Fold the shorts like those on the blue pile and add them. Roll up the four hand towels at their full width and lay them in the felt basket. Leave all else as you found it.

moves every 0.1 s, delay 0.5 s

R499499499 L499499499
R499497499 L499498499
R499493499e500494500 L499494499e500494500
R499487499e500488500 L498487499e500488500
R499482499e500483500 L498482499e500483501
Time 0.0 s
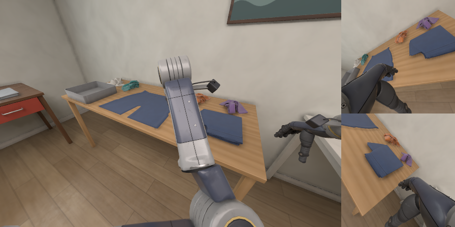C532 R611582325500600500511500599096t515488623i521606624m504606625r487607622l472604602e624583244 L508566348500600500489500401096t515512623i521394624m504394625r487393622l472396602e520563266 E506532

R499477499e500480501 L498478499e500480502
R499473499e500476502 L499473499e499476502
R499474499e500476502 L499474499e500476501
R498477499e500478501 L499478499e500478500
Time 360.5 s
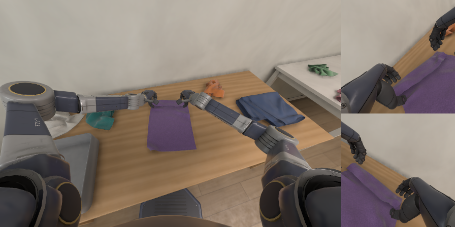C551 R520636383484596524484474595045t515517625i521576625m504577626r487577621l472580609e593593295 L472636384517596523482526405045t515483625i521423626m504423626r487423622l472421609e403555306 E500552

R500500498 L499499499
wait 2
R498504508496500499500t500503500i500499500m500498500r500498500l500499500 L502505507496500501500t500497500i500502500m500502500r500502500l500501500
R496508517493500499500t500504499r500496500l500495500 L504509516493500501500t500495500r500505500l500504500
R495508520492500500500t501514498i500494500m500496499r500496500 L505508520492500501500t501487498i500506499m500504499e536484518
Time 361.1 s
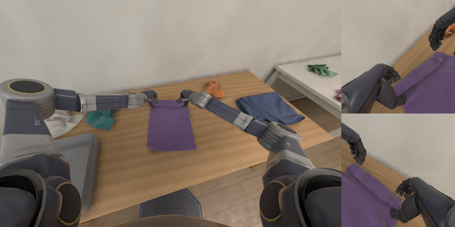C551 R520636383483596523484474595045t515517625i521576625m504577626r487577621l472580609e594592296 L472636384517596523482526405045t515483625i521423626m504423626r487423622l472421609e404555306 E500552

R496508518493500500500t500502500i500499500m500499500 L504507518493499501500t500496499i500503499m500502499r500503500e536486515
R496506515494500499500t501510498i500495499m500496499 L504505515494499501500t500501500i500501500m500501500e535490513
R496504512495501499500t500495501i500499500m500498500 L504503513495499501500i500500501m500501501e525500509
R497504511495501499500i500499500 L505504512495500500500e512515506
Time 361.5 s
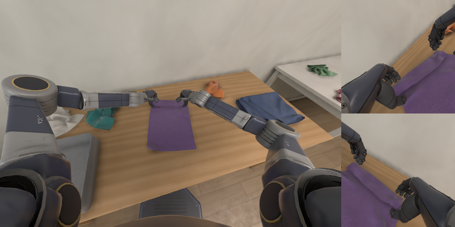C551 R520638386484597519484478596043t515518625i521576625m504576626r487577621l472579609e593591298 L473638386517597519482522404043t515482625i521424626m504424626r487423622l472421609e406553308 E500552

R498507508496500500500 L503508507496500500500i500501500m500501500e501525504
R498511504498500500500 L501512501497500500500e496525501
R499513500499500499500 L500514499498500500500e496524500
R500513498499500499500e494501501 L501514498499500500500e497525499
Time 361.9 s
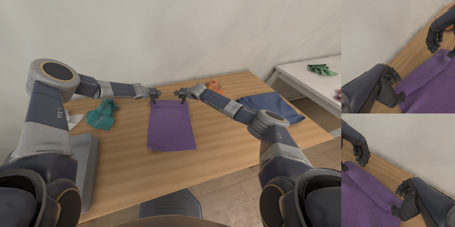C551 R518641393485599508484489598031t515527623i521572625m504573625r487573621l472575609e585586305 L474641394515598509482511402035t515477624i521427625m504427625r487427622l472425609e421546314 E500552

R501512498499500500500e494504501 L500512498e498522499
R500511499 L500510498e498519499
R500507499 L499507499i500499500e500511499
L500503498499500500500e501508500
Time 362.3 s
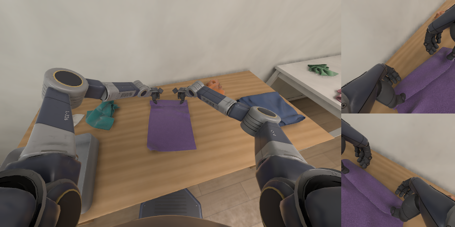C551 R517645396486599503484495599036t515521624i521572625m504572625r487573621l472575609e579585308 L475645397515599503482505402036t515478624i521428625m504428625r487427622l472425609e423553315 E500552

Rm500501500 Le501505500
Lt499501500
hold
Rt500503499r500494500l501495500 L500501499t500498500i500501500m500501500r500506500l500506500
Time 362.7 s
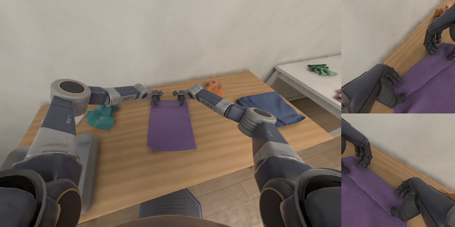C551 R517650396486599502484496599036t515521624i521572625m504572625r487573621l472575609e577587308 L475650397515599502482505402035t515478624i521428625m504428625r487427622l472425609e422561315 E500552

R500501501t501513498i500495500m500497500 L500501501t500490498i500505499m500503499
R501501502t502524494i499489498m500494499 L500501501t501479495i500511498m500506499
R501501502t503534487i499482495m500491497l500498500 L500501502t503468488i499517495m500509497l500502500
R501501502t503530487i499482494m500490497r500497500l500496500 L500501502t503470487i499517495m500510497r500502500l500502500
R501500502t502519492i500486496m500491498r500496500l500495500 L499500501t502479491i499514496m500509498r500504500l500504500
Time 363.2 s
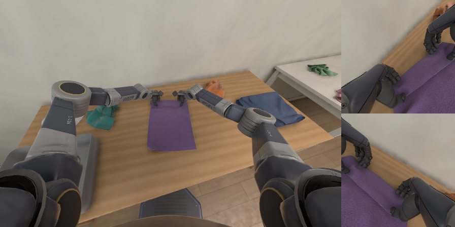C551 R517650396486599502484496599036t515521624i521572625m504572625r487573621l472575609e577587308 L475651397515599501482504402035t515478624i521428625m504428625r487427622l472425609e422563315 E500552

R502500501i500486496r500496500 L499499501i500514496r500504500l500505500
R502500502t502517492i500484495m500492498r500496500l500496500 L499500502t502482492i500515496m500507499r500505500l500505500
R502501502t502519491i499483495m500491498r500496500l500496500 L499500502t502480490i500517494m501509497r500505500l501505500
R502501502t502519490i499483494l500496500 L499500502
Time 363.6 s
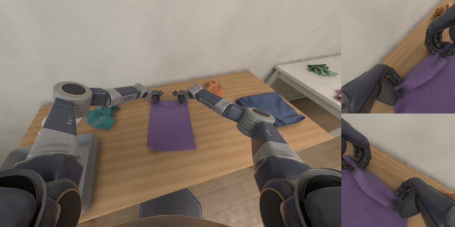C551 R517651397486599502484496599009t517541620i521564624m504567624r487567621l473570609e576587309 L475651398515599501482504402010t517460620i521437624m504433624r487433622l472431609e422564315 E500552

R502501502t502520490i499482494m501491498r500497500l500497500 L499500502t502479489i499518493m501509497r500503500l500503500
R503502503t502521489i499481493m501490497r500497500l500497500 L499500502m500509497r500502500l500502500
R503502503t502522489r500497500 L499501502t502478489r500502500l500502500
R503502502m500490496l500498500 L499501502i499519493
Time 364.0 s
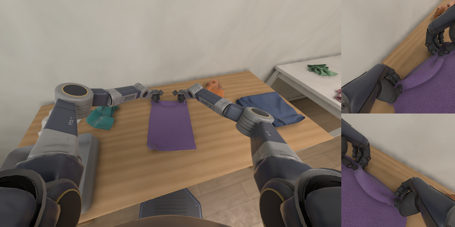C551 R517651399486599502484496599003t517545619i521562624m504563624r487563621l473565609e575587309 L475651399515599501482504402003t517455619i521438624m504438624r487437622l472436609e423565316 E500552

R503502502t502523488i499480492r500498500 L499501502m500509496r500502500l500501500
Rt502523488m500490496l500498500 Lt502477488i499520493l500501500
Lm500510496r500502500l500502500
Rm501489496r500499500 L499501499i498520492
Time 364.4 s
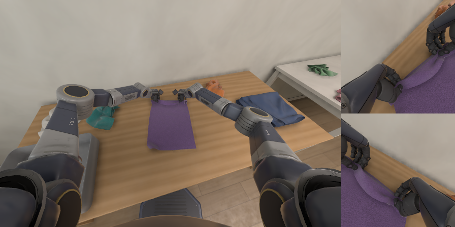C551 R517650400485599502484496599002t518545620i521561625m504561625r487559621l473560609e574587310 L475651400515599501482504402002t518455620i521439624m505439624r487442622l472440609e423566316 E500552

Rt502524487i499479492 Lt501476487i498521492m501510497
Rr500499500 Lr500501500l500501500
Rr500499500l500499500
R502499499501500500500m500489495r500499500 L499498498502500500500t501474486m501510496r500502500l500501500
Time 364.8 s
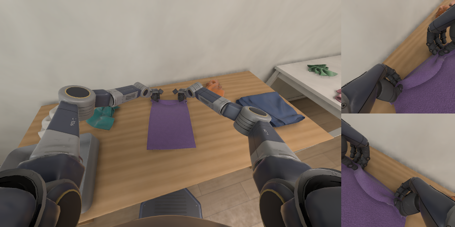C551 R517650401485599502484496599001t517545620i521562625m504561625r487556621l472558609e574587310 L475651402515599501482504402001t518455620i522439625m504440624r487444622l473441609e424567316 E500552

R503493497504501500500t502525487i500479491 L499492496505499500500i496521492l500501500
R503488494507502501500r500499500 L499487495507499499500i496521491m500511495l500501500
R503486493508502501500i499478491m501488495r500499500 L498485493507499499500t500473485i496522491r500501500l500502500e490485497
R503486492507501501500t502525486r500498500l500499500e514499494 L498486490507499499500r500501500e489491496
R503487492506501501500e512499494 L499487491507499499500
R502488493507501501500t502525486m500488495e511502493 L499489491506499499500m501509496r500502500l500501500
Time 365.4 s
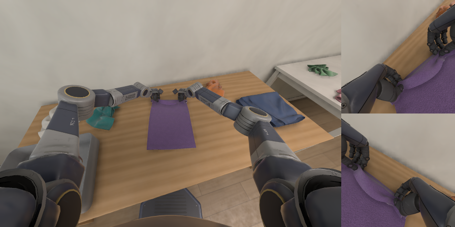C551 R517650401485599503484495599001t517545620i520561626m504560625r487555622l472556609e574587310 L475650401515599503482505402000t520456621i524440626m504441625r487445622l473443609e423566315 E500552

R502489493507501501500l500499500 L499490491506499498500t498472485m501509496
R502490494505501501500i498479491 L499490494506499498500
R502494496503501500500t503526486 L498493497
Li491523491
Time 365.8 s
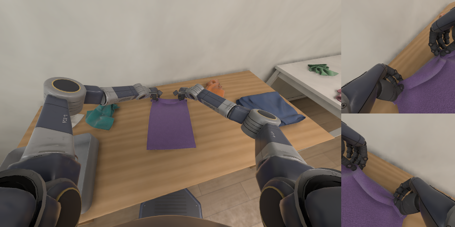C551 R518645398484598513486484598000t517546621i522560625m504560625r487554622l472556609e581587306 L474645399516598513484516403000t522456621i527440626m504444624r487447622l473445609e419559314 E500552

Rm501488494r500499500 Lm501510496l500501500
R502500500t502526485i495480491m501487494l500499500 Li494525490
Lt500474485r500501500
Lt499473484i502526489l500501500
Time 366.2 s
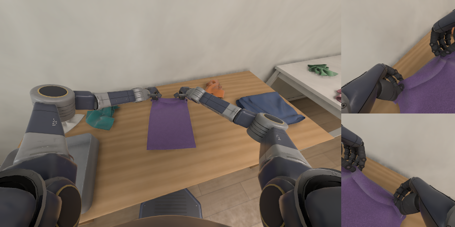C551 R518641396482596522487476596000t517546621i522560625m504559626r487553622l472555609e586589303 L474641397518596521485524404000t522455621i528440626m504444624r487448622l472446609e411563310 E500552

Lt497473484
Li495525489m500508496
hold
R501500496504501501500 L500501496504499500500
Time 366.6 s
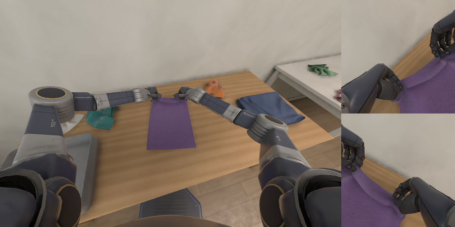C551 R518640396482596523487474596000t518546621i525559625m504560626r487552622l472555609e586590303 L474640397519596523485525404000t520453621i516438626m504446624r487449622l472447609e410564310 E500552

R502501493509501502500 L499502492510498499500
R502502491512502502500 L498501491513498497500
R502502490513502502500 L497500492513498497500
R502502491513502502500t502526485 L497502492513498498500
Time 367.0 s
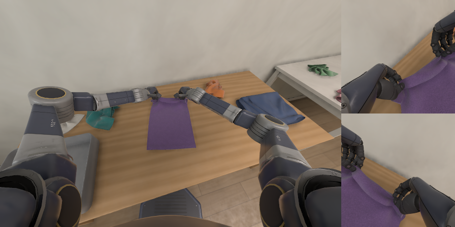C551 R518640396483596523488474596000t518546621i525558625m504559626r487552622l472554609e586590303 L474640397518596523486525404000t524453621i522439627m505448624r487450622l472448609e410564310 E500552

R503502492513502502500 L498502492513497498500e498547472
R503504492513502502500 L497504492513497497500e503546471
R502507492512502502500t502526485 L497506493513498497500t498473485e508546468
R502508492512502502500i494479491e480530469 L497507493512498498500r500501500e514546467
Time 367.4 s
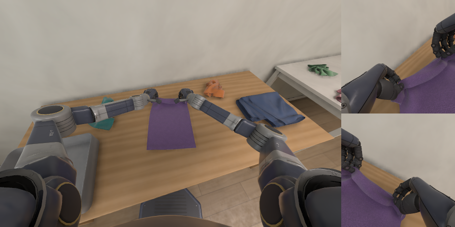C551 R518641394481591536490461592000t518546621i525558625m504559626r488552622l472554609e587597297 L474641394520591536488539409000t523453621i520439627m505448624r487450622l472448609e405577304 E500552

R503508492512502502500 L497507492511497498500e518543466
R503508492508502501500 L496507493508498499500i499527489l500501500e515530474
R504508493i501477490r500499500 L495507494
R504507495m502487494l500499500 L496506495
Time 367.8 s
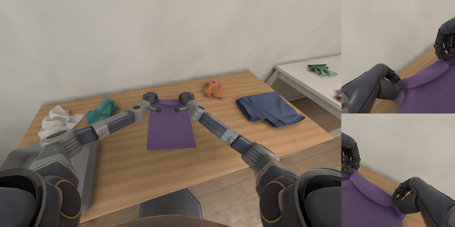C551 R518642391479582553494444583000t518547621i525558625m504559626r488552622l472554609e584612285 L474642392523582553492555417000t523453621i520439627m505448624r487450622l472448609e403597292 E500552

R504506495t503524486 L497505495
R503504495 L498503496t495473484
Ri497477490
hold
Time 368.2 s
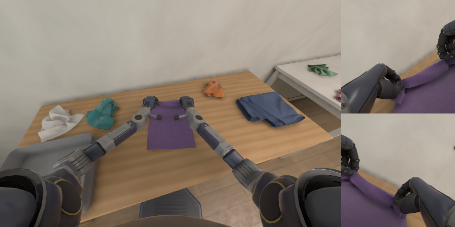C551 R518645389478574564496434575000t516549620i518560626m503559626r488552622l472554609e575623272 L474645389523574563494566425000t524452621i523438627m505447624r487450622l472448609e409613280 E500552

hold
hold
R501500499496500499500r500499500 L498500498496500500500
R501501497491499498500 L499501496492500501500
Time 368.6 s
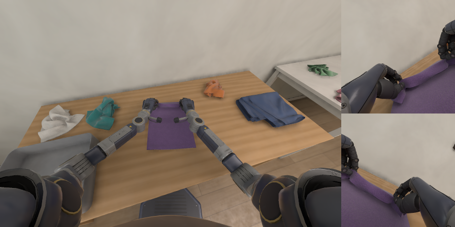C551 R518647387479573564497434575000t519550620i523560626m504559626r487551622l472553609e573625269 L474647388523574564495566425000t526452621i525439627m505448624r487451622l472449609e410616276 E500552

R501502496490498498500 L499501496490501502500
R501503496489499498500 L500502496489502502500
R500501496488499498500t498516492i495482493m500491496r500502500l500501500 L500500496488502502500t493481490i495521491m499505497r500498500l500498500
R500499496487498498500t496499500i496492497m500498498r500506500l500506500 L500499496487501503500t491498499i496511496m499498500r500494500l500495500
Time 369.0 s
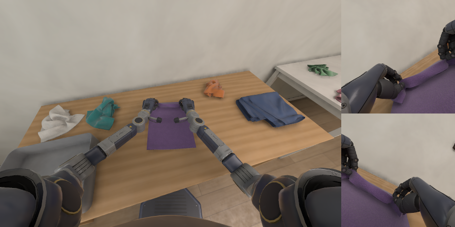C551 R519647387479574564497434575000t521549620i525559626m504557626r487551622l472553609e573626269 L474647388523574563495565425000t526452621i525439627m505448624r487451622l472449609e410616276 E500552

R500500495486498497500t495487503i497499499m500502499r500508499l500507500e518469529 L500499495486502503500t490512503i497503498m499493501r500490500l500490500
R501501493486498497500t495485504i497500499r500508500l500506500e515469527 L499499494486502503500t490513503i498503498l500492500
R501500492487498498500t494483503i497503499m500504499r500508500l500507500 L498499493487501503500t489515502i498500498m500492501r500493500l500494500
R500499492488498498500t495486502i498504500m500504500r500507500l500506500 L499499492489501502500t492511501m500494501l500496500e501462520
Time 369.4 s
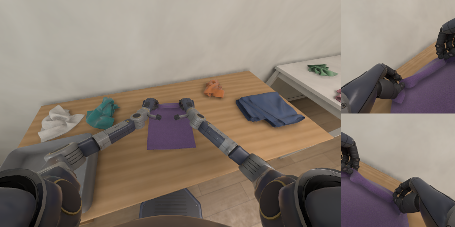C551 R518648385480583552494446584000t521549620i525559626m504557626r487551622l472553609e582619276 L474649386522583551492553416000t526453621i525439627m505448624r487451622l472449609e404606284 E500552

R500499491491499498500t497490500i498505499m500505500r500507500l500505500 L500499491492502502500t495511500i499496499m500493500r500496500l500495500e502471514
R500499491494499499500t500499500i499503500l500503500 L500499490494501501500t497508500i500497500
R500499491495499499500t502503500i500502500m500502500 L500500490495501501500t499506500
R500499490495499499500t502504500 L500500491495501501500t500503500
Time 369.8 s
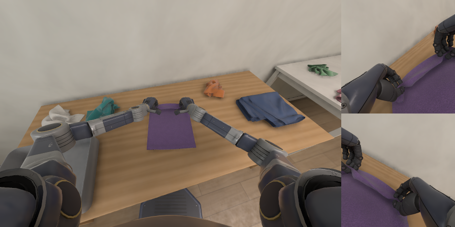C551 R519649382481592533489464593008t517537624i522559625m504559625r487560621l472560609e589607287 L474648383520592533488535407008t517463624i521441625m504441625r487441622l472440609e400589295 E500552

R500500490495499499500r501499500 L501500491495501501500t503493499m500501499r500503500l500503500
R500500491496500499500t501500500l500501500 L500500490496501501500t504485497i500503499m500504499
R500500490497500500500 L500500489496500501500t505479495i500506498m500505498
R500500489497499500500i501500500r500498500 L500499489497500500500m500505499
